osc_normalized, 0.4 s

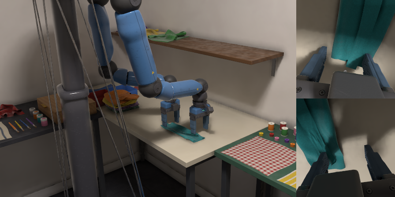R 460 -77 32, 0 0 -100, 97 25 0, 72. L 380 90 19, 0 0 -100, -97 -25 0, 72. Base. Camera -301 -1428 766, 32 88 -34, 93 -36 -5

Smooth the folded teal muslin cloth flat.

[0.024, 0.012, -0.010, 0.000, 0.000, 0.000, -0.54, 0.004, 0.000, -0.021, 0.000, 0.000, 0.000, -0.54, 0.000, 0.000, 0.000]
